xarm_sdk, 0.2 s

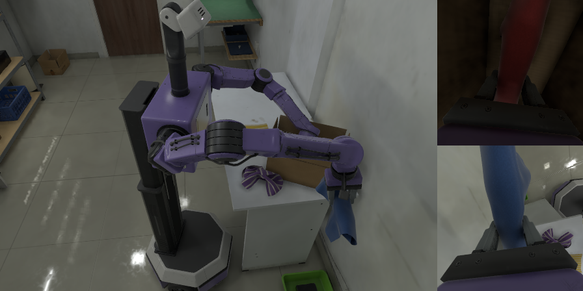R 625 -240 358, 21 2 -98, -97 -8 -21, 50. L 570 211 65, 3 15 -99, -19 -97 -16, 50. Base. Camera 350 -851 1102, -14 72 -68, 98 18 -1
right.set_servo_cartesian([624.7, -239.6, 358.1, -167.9, 0.1, -85.5])
right.set_gripper_position(449)
left.set_servo_cartesian([570.3, 210.6, 64.9, -171.0, 0.1, -11.0])
left.set_gripper_position(451)
base.move(0.0, 0.0, 0.0)

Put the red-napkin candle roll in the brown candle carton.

right.set_servo_cartesian([623.9, -239.6, 359.4, -167.9, 0.1, -85.5])
right.set_gripper_position(359)
left.set_servo_cartesian([572.4, 222.8, 47.6, -167.9, -0.1, -11.0])
left.set_gripper_position(359)
